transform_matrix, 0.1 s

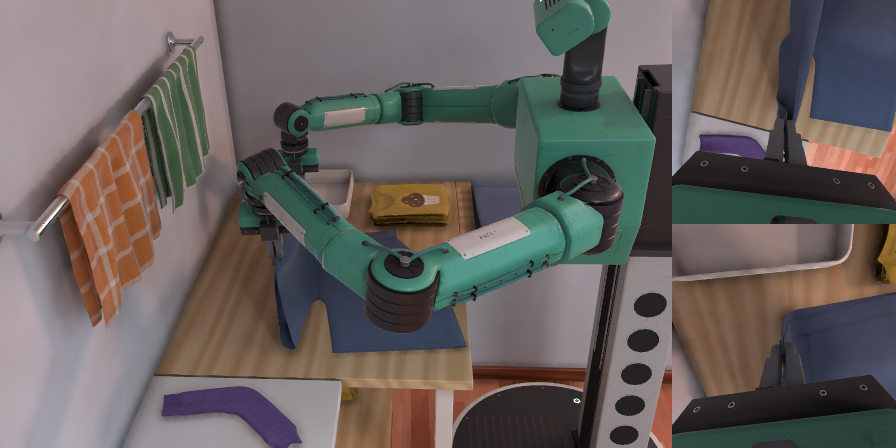R 669 -252 918, -1 1 -100, -100 -10 1, 6. L 642 186 1031, 3 -24 -97, -99 -11 0, 3. Base. Camera 353 1364 1807, 12 -85 -51, -99 -10 -6
right matrix: 0.099 -0.995 -0.006 0.669 -0.995 -0.099 0.008 -0.252 -0.009 0.005 -1.000 0.918; gripper: 0.006
left matrix: 0.102 -0.994 0.029 0.642 -0.965 -0.106 -0.239 0.186 0.241 -0.003 -0.970 1.031; gripper: 0.003
base: 0.000 0.000 0.000

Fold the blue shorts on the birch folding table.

right matrix: 0.099 -0.995 -0.006 0.680 -0.995 -0.099 0.005 -0.262 -0.005 0.005 -1.000 0.917; gripper: 0.007
left matrix: 0.100 -0.995 0.029 0.654 -0.966 -0.104 -0.236 0.177 0.237 -0.004 -0.971 1.031; gripper: 0.000
base: -0.010 0.008 0.000
